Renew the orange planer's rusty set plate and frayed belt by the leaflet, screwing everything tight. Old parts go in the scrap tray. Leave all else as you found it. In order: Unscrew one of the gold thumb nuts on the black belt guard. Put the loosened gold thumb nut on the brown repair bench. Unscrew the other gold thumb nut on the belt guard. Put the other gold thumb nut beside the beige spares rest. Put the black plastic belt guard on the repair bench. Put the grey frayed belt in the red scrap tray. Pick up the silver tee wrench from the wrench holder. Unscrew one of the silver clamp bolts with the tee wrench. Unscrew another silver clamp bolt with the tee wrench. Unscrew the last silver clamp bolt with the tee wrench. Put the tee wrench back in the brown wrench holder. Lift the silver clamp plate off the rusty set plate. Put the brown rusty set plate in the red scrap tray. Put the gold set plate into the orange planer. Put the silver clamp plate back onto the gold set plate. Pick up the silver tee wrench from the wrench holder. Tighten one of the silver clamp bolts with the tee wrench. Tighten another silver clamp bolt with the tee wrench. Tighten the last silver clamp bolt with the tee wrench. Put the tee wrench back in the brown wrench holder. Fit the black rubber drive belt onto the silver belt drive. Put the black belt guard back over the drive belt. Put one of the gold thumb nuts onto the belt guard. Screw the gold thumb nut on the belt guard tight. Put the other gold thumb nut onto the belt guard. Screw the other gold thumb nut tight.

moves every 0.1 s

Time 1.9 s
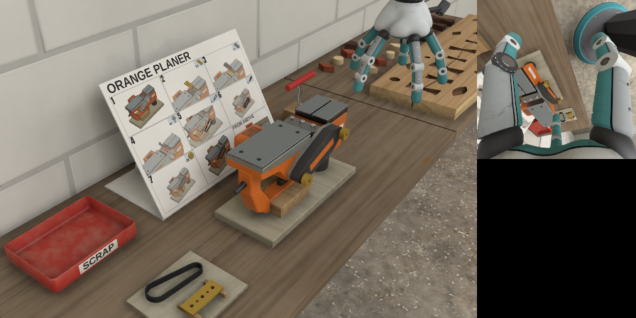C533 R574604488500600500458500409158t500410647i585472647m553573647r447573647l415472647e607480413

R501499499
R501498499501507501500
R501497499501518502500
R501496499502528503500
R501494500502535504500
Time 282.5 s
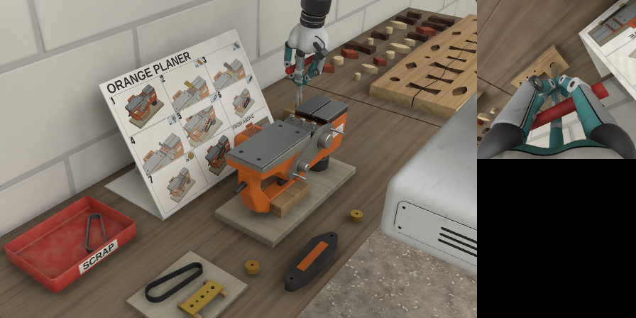C533 R539640564490599507426487566003t500491646i509496648m506508647r494508646l491496648e569526474

hold
R500502498
hold
hold
hold
R499502498
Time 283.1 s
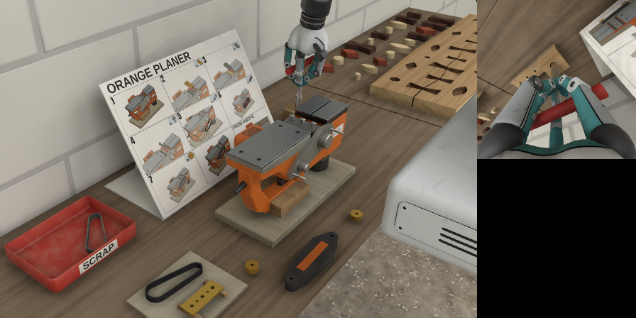C533 R539640564490599509426487566003t500491646i509496648m506508647r494508646l491496648e569527474

hold
R500502497t500525481r523472468
R501502496
hold
R502502498
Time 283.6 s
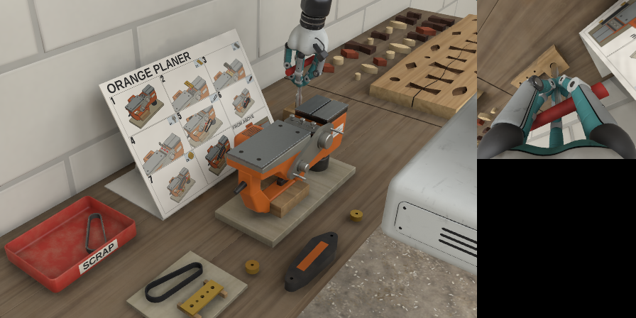C533 R539640563490599509426487566003t500491646i509496648m506508647r494508646l491496648e569526474

R502502499
hold
R501501500
R500501500
R499501499
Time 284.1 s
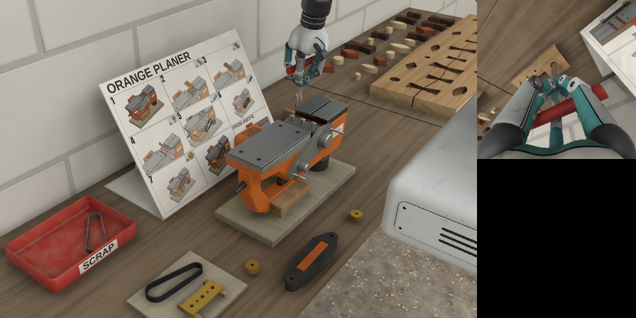C533 R539640564490599509426487566003t500491646i509496648m506508647r494508646l491496648e570527474

hold
R500502497
hold
hold
hold
R499502499
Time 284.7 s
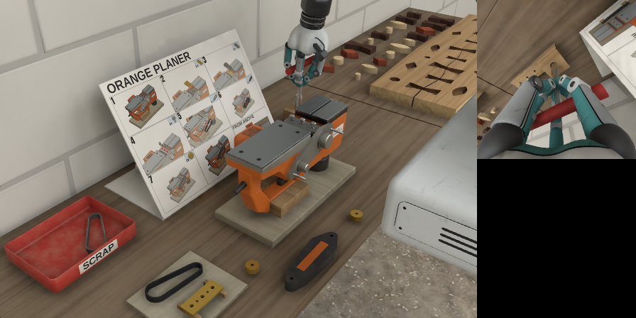C533 R539640564490599509426487566003t500491646i509496648m506508647r494508646l491496648e569527474

R498502499
R498502498
R499502496
R500502495
hold
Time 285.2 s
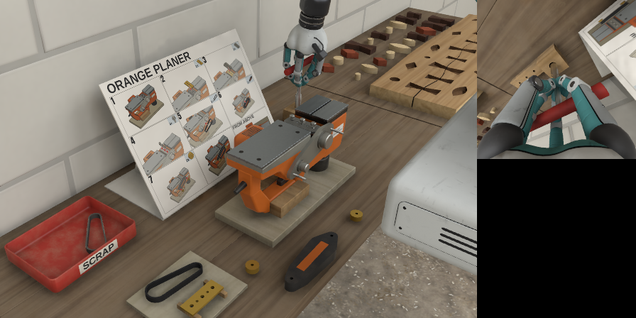C533 R538640564490599509426487566003t500491646i509496648m506508647r494508646l491496648e569526474

R501502496
R502502497
R503502497
R503502498
hold
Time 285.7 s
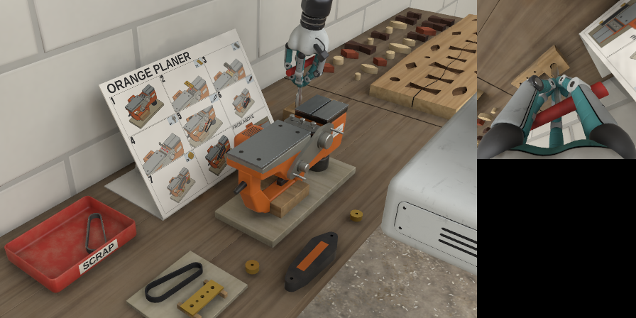C533 R539640563490599509426486566003t500491646i509496648m506508647r494508646l491496648e569526473

R502501499
R502501500
R502501501
R501501500
R500501500
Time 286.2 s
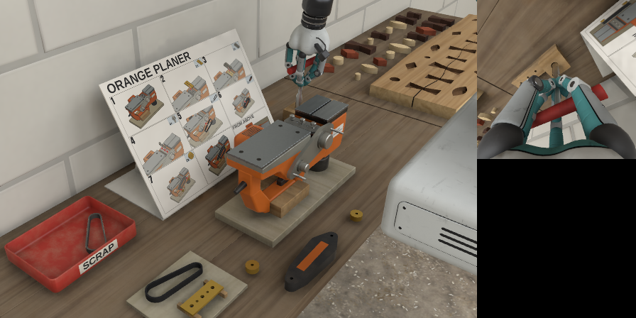C533 R539640564490599508426487566003t500491646i509496648m506508647r494508646l491496648e570527474

R499501500
R498501500
Rt500525480l522506484
R499502498
R500502497
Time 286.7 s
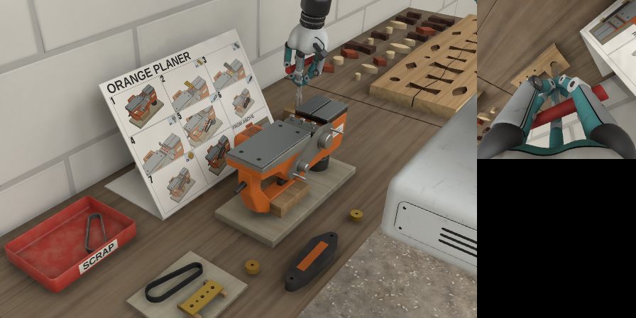C533 R539640564490599508426487566003t500491645i509496648m506508647r494508646l491496648e569527474

R501502496
hold
hold
hold
R500494497
R500486497
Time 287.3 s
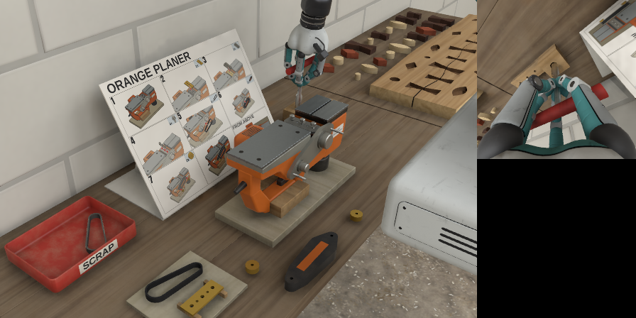C533 R539640564490599508426487566003t500491645i509496648m506508647r494507646l491496647e569526474

R500480499
R501480499
R501488498
R500494499
hold
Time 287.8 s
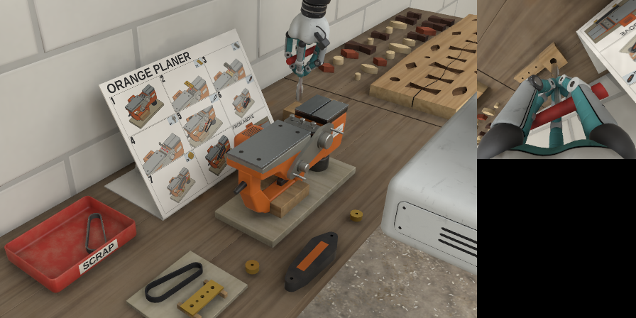C533 R539633564490599508426487566003t500491645i509496648m506508646r494507646l491496647e570522472

hold
R501504499
R501510499500500499500
R500514499499499499500
R499513499500499499500
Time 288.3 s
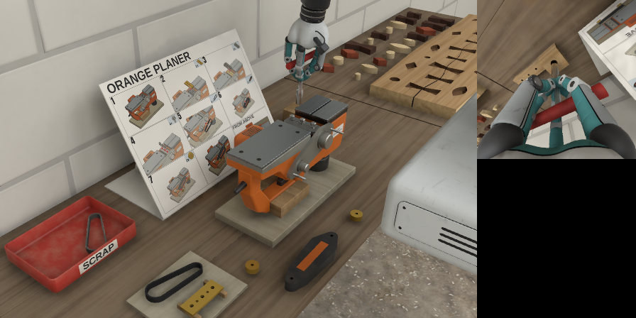C533 R539637564491599508425488566003t500491645i509496648m506508646r494507646l491496647e569525473

R500511499
R501506498
R501503498500500500500
hold
hold
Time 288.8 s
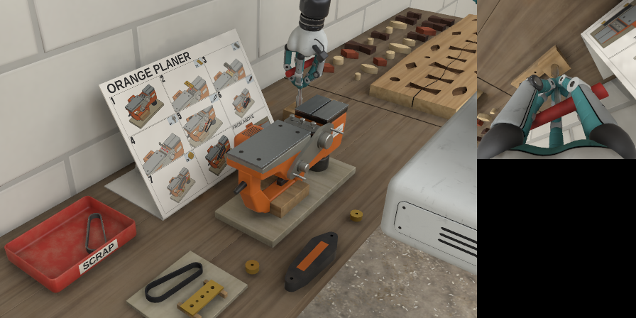C533 R539642564491599507425489565003t500491645i509496648m506508646r494507646l491496647e569528474

hold
R500502499
R500508499
R500514499
R500517499
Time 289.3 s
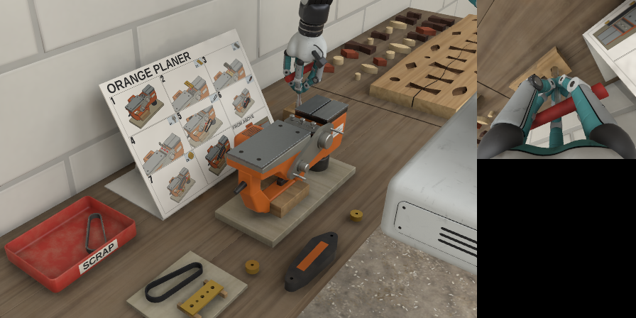C533 R539646564491599507425489565003t500491645i509496648m506508646r494507646l491496647e569530475

R501516498
R501511499
R500505499
hold
hold
hold
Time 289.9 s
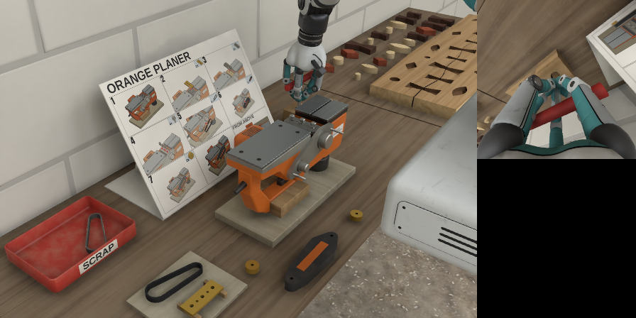C533 R539651564491599508425489565003t500491645i509496648m506508646r494507646l491496647e568534476

Rt500520486i482507488m482476477r518478478l517505490
Rt500507496i494502497m493491494r507492494l506502497
Rt500499500i501500500m500501500r500501500l499500500
hold
Rt500500499i500500499m500500499r500500499
R501498499t500500499i500500499m500500499r500500499l499500499
Rt500498499i502499499m501502499r499502499l497499499
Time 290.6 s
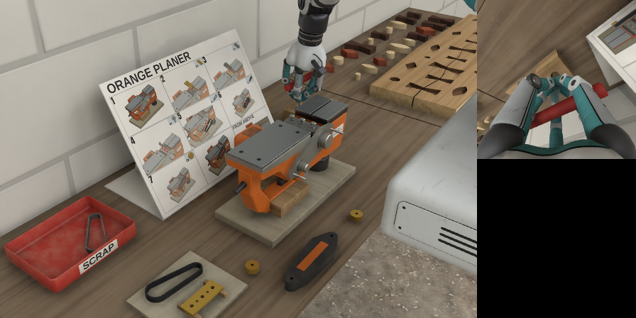C533 R539651564491599508425489565009t500488646i511495648m508510647r492510647l489495648e568534476

Rt500493500i507498499m504506499r497505499l492498499
Rt500489501i510498499m506509500r494509500l490498500
Rt500487501i511497499m507509500r493510500l489497500
Rt500488501i511497500m506509501r493510501l489497500
Rt500489501i511497500m506509501r494509501l489497500
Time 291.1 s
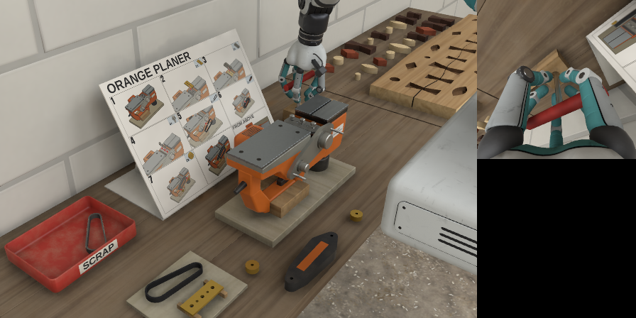C533 R539651564491599508425488565031t500476646i521492647m514518646r486518646l478493647e568534476

Rt500489500i511497500m506509500r494509500l489497500
Rt500494500r496506500
hold
hold
hold
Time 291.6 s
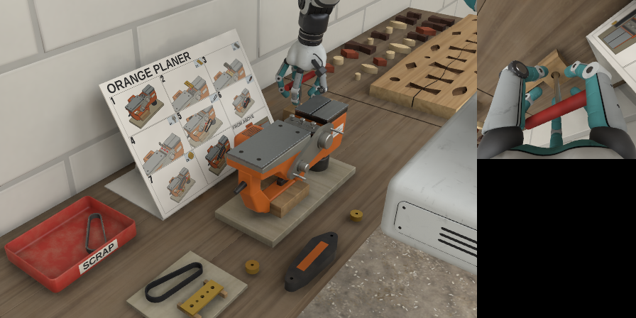C533 R539651564491599508425489565054t500464647i533489647m520528646r480528646l466489647e568534476

R500497498
R500496498
R500494499
R501494499
R501493498
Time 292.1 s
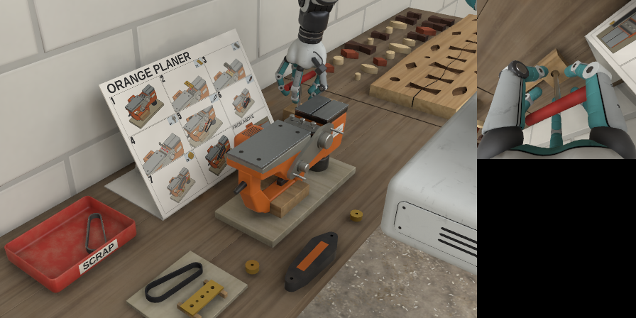C533 R539649564491599508425488565054t500464647i534489647m521528646r479528646l466489647e569533475

R501493498
R501493498
R501493498
R501491498
R502488498
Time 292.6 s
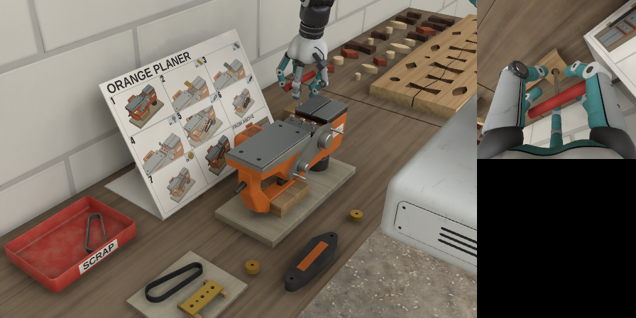C533 R539646563491599508425488565054t500464647i534489647m521528646r479528646l466489647e569530475

R503484497
R503480496
R503473497
R503469496
R503471497
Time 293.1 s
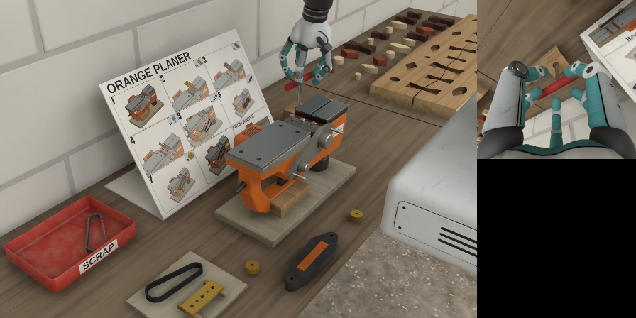C533 R541634562491599508425488565054t500464647i534489647m521528646r479528646l466489647e570521472

R502479497
R501488498
hold
hold
hold
Rt500497501i504499501m502503501r498503501l496499501
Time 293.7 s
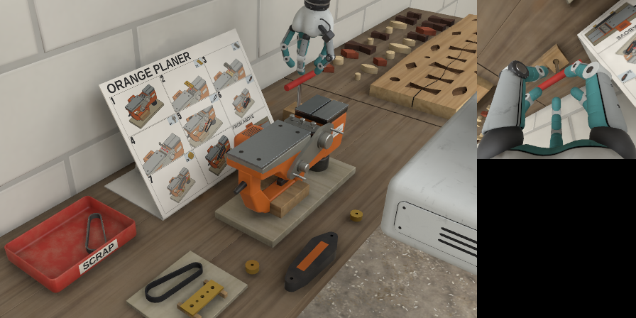C533 R541629562491599508425489565054t500464647i534489647m521528646r479528646l466489647e571518470

Rt500484504i518494503m509513504r491513504l482494503
Rt500466504i545486502m521529504r479529504l456485502
Rt500458500i562480490m527537500r474536500l438480490
Rt500465496i554482484m523532496r477532496l446482484
Rt500478495
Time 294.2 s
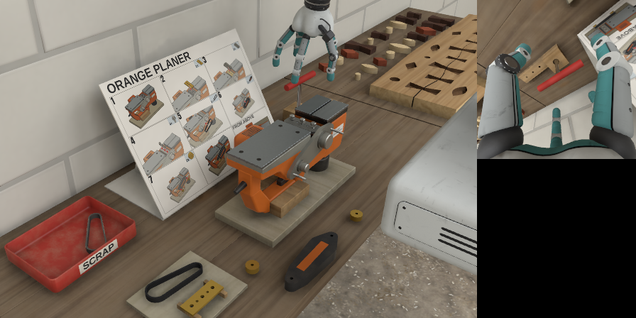C533 R541629562491599508425489565143t500421649i593470643m547565650r454564650l407470643e571518470

Ri516495490l486496491
Ri511497492l490497491
hold
Rt500499500
R500498495499505500500t500508501m498497500r502497500l497499498
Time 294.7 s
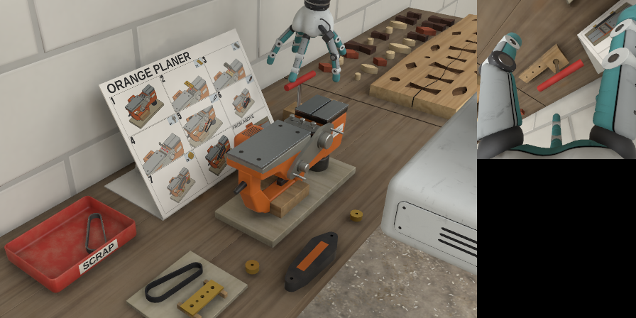C533 R541629562491599508425489565158t500410646i611464631m552573647r448572647l389464630e571518470

R498496489497514499500t500512501m496494500r504495500
R495494481495525497500t500512500m495492500r505492500
R492492474494535496500t500508499m494492499r506492499
R491491470494541495500t500506500m494492500r506492500
R492491469494543493500t500504500m494492500r506492500
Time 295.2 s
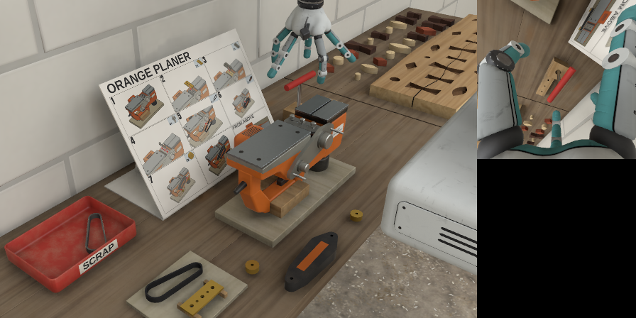C533 R538626552499600502466498594135t500426647i611464631m545561647r455561647l387463629e567512467

R492491469495543492500t500504500m494491500r506491500
R492492469496544492500t500505500m493491500r507491500
R491491469497545491500t500507500m493491500r507491500
R492491468498545489500t500508500m493491500r507491500
R492491468500544488500t500508500m493491500r507491500
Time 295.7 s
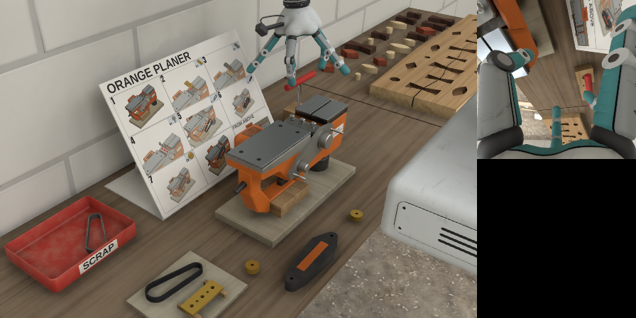C533 R534622535512599491546503589107t500435647i611464631m535548647r465548647l387463629e562507461

R492491468501544487500t500508500m493490500r507491500
R491491468502544487500t500508500m493490500r507490500
R491492468503544486500t500508500m493490500r507490500
R492492468504544485500t500508500m493490500r507490500
R492491468505543484500t500509500m493490500r507490500
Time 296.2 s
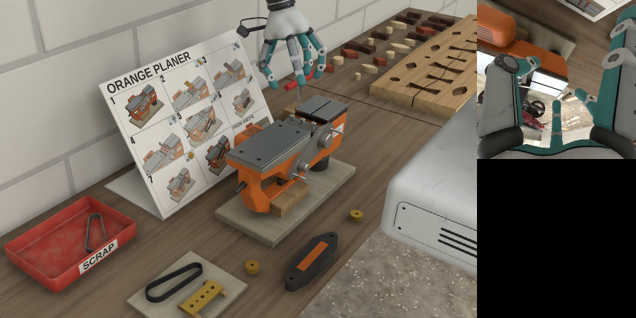C533 R530618518525595480594481528075t500447647i611464631m524534647r475534647l387463629e557503456

R491491468507543482500t500510500m493491500r507490500
R491492468508543481500t500511500m493491500r507490500
R492495467509543480500t500511500m493491500r507491500
R493500469509539481500t500511500m497495500r504495500
R495507481506525487500t500511500m497495500r504495500
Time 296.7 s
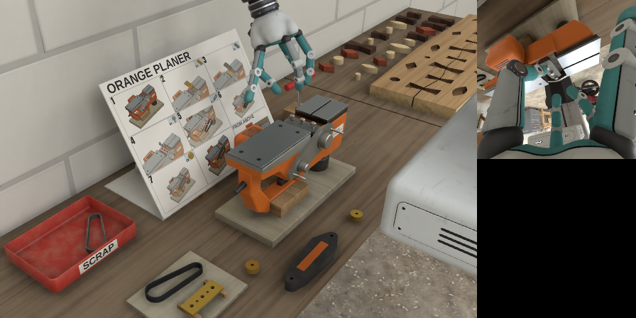C533 R526615501537588470574452452043t500464647i611464631m515521647r485521647l387463629e551502451

R499512493502510495500t500511500
R501510499t500509499m499499499r501498499
Rt500504498i501499499m497495498r503496498l501500501
Rt500501500i502499498m499499500r500499500l501500500
Rt500501500m501500500
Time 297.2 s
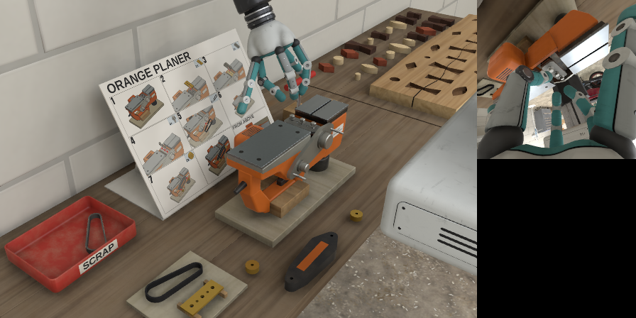C533 R525618499539587468567450445029t500475646i612464630m512517646r488517646l388463630e550504452

Rt500504499i500500499m499498499r502497499l501500500
Rt500510496i496501503m495493496r505493496l501501501
Rt500501501i501500499m500500501r499501500l496499496
R502499500t500500501i501500499m499500500r500501500l495499496
Rt500497502i502499498m503504502r497505502l496499497
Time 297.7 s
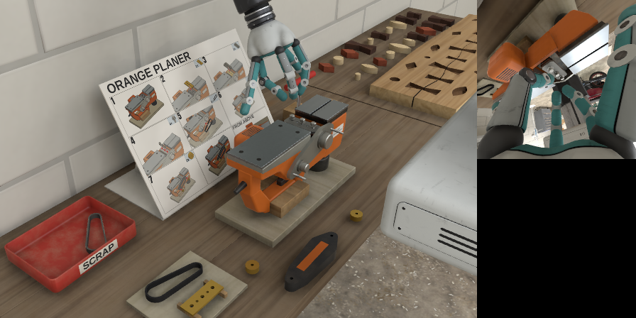C533 R525618499538587468567450445023t500479646i612464630m511515646r489515645l392465633e550504452

R501500500l496499496
Rt500499501l497499497
hold
Ri501500499m502503500r498502500l498499497
Rl498499497
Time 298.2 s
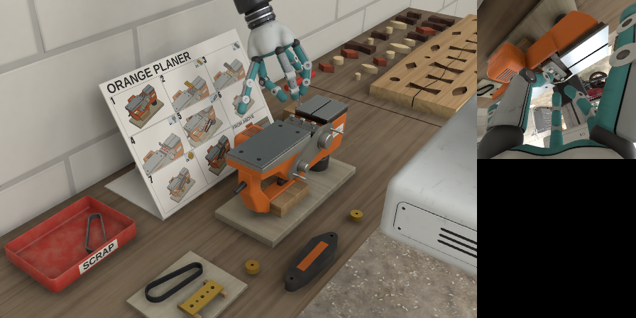C533 R525619499538587468567450445029t500478647i613463629m514519646r487518646l388464629e550504452

Rm501502500
Rl501500501
Rl501500501
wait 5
R501505499
R501513499
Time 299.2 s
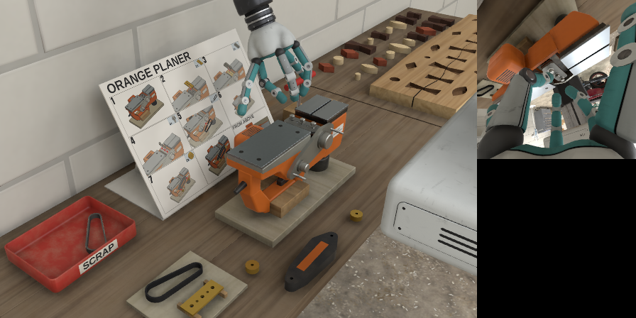C533 R525620499538587468567450445031t500478647i613463628m514520646r486519646l388463629e549505452

R502519499500499500500
R502521500
R502518499
R502513498
R503507497
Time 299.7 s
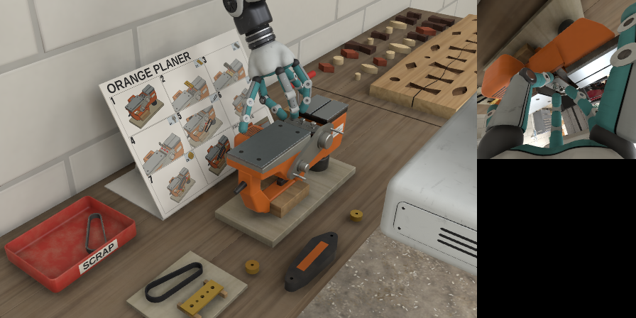C533 R526630499539587468568450446031t500478647i613463628m514520646r486519646l388463629e548510455

R505503496
R506500496t500498500
R505500496t500497500
R504500497t500496500
Rt500497501
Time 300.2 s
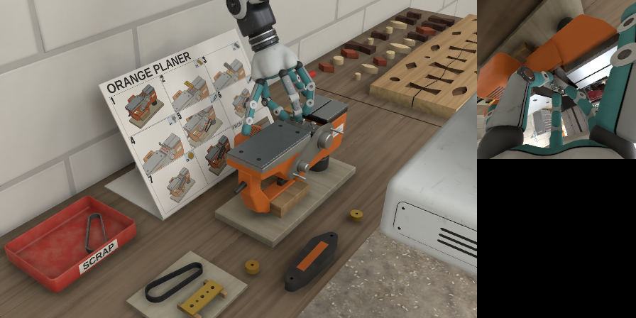C533 R527630497539587469568450446032t500476646i613463628m514520646r486519646l388463629e548508454

Rt500499502
Rt500502502
Rt500504501
R503500498
R504499497t500503500
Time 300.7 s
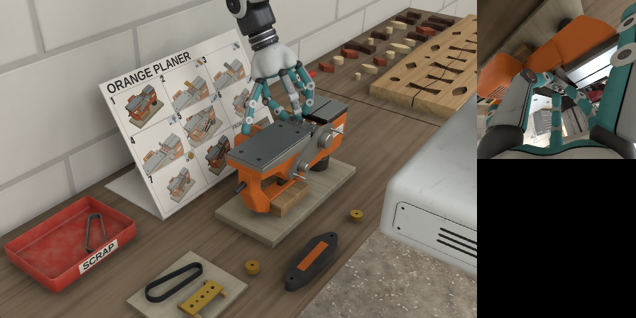C533 R527630498538587469568451446031t500478648i613463628m514520646r486519646l388463629e548508454

R504499497t500503499
R504498497t500503497
Rt500501497
R503498498
R503497498t500505496
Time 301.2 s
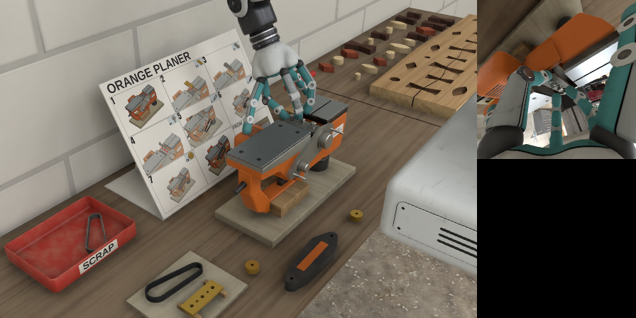C533 R528629497538587469568450446034t500474647i613463628m514520646r486519646l388463629e549507454

R502496499t500509496
R502497499t500510496
R502497498t500507499
R503497498t500505500
R503497498t500505500
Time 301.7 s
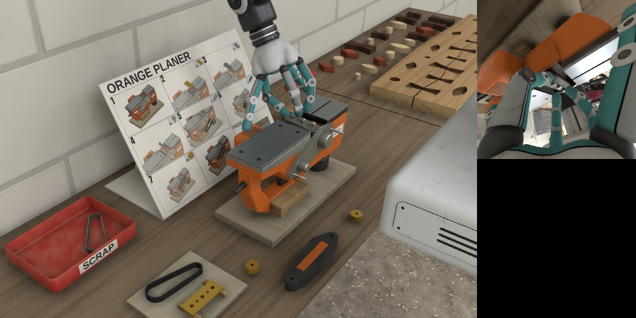C533 R527627497538587469568451446032t500477647i613463628m514520646r486519646l388463629e549507453

R504498499t500506499
R505499500
R505500500t500508497
R505500500t500508496
R504501500t500508495
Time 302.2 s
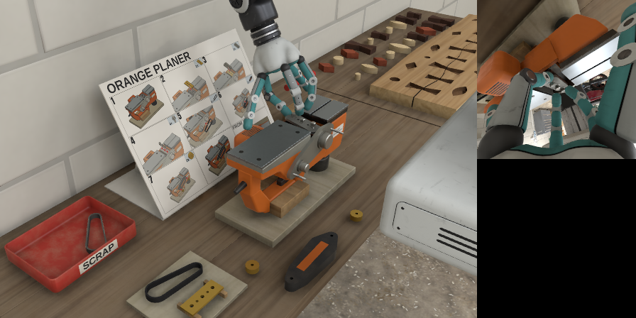C533 R528627498538587469568451446031t500478647i613463628m514520646r486519646l388463629e549507454

Rt500507495
R501501500t500505495
R500501501t500504497
R498500502t500502499
R496498503t500498502
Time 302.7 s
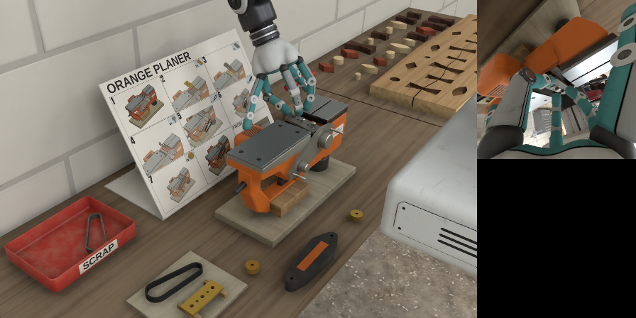C533 R527628499539587468568450446029t500482643i613463628m514520646r486519646l388463629e549508455

R495494502t500497503
R496490500t500496503
R498485498
R499484497
R500489498
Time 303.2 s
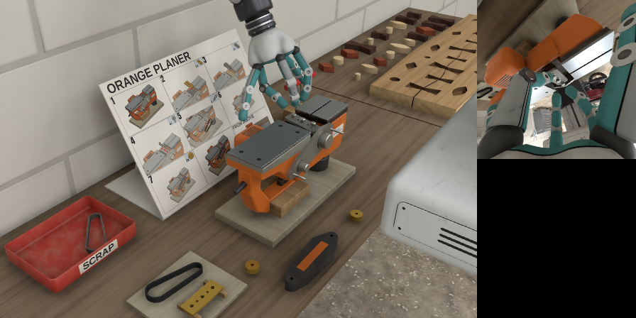C533 R526622499539587469568450446031t500478647i613463628m514520646r486519646l388463629e549506453

R500496499
hold
hold
R502499499497491504500i500500501m499499500r501499500l499500500
R502499498493480509500t500502499
